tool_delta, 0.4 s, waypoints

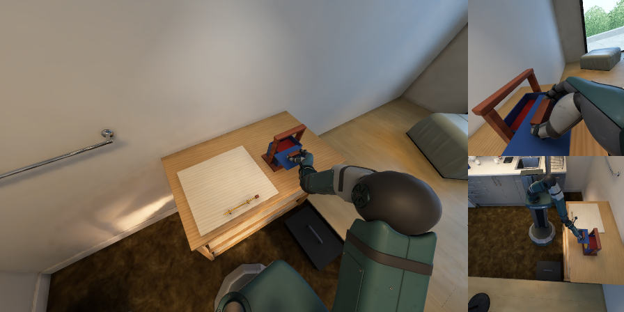R 312 633 503, -40 51 77, 88 -2 47, 54, tips 13 12 124, 21 81 126, 4 82 126. Base. Head 58 52. Camera 815, 0 79 61, 100 0 0

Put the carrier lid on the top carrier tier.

R507547516497499501485t503516498i500485498m500499500 B500500500 E499500
